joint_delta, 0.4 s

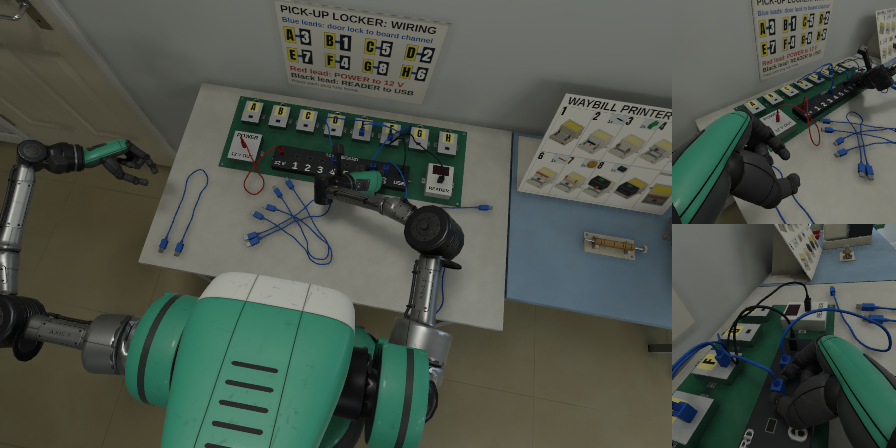R joints 106 9 -125 83 55 -92 -170, 624 -104 46, 72 -4 -70, -4 -100 2, 2, tips 17 36 123, 17 60 126, 7 45 63, -10 43 56, -22 42 51. L joints 77 98 -65 88 143 -74 -25, 422 431 215, -19 -58 -80, -92 38 -6, 9, tips 15 -29 124, 15 -64 126, 7 -43 74, -10 -40 66, -21 -39 59. Torso joints 207. Base. Camera 98 -89 1061, 31 6 -95, 17 -98 0

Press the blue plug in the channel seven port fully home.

R509512504515504502494498t501528486i505467483m500500500r500499500l500500500 L501501501501500500501501t500500500i501499500m500500500r500500500l501500500
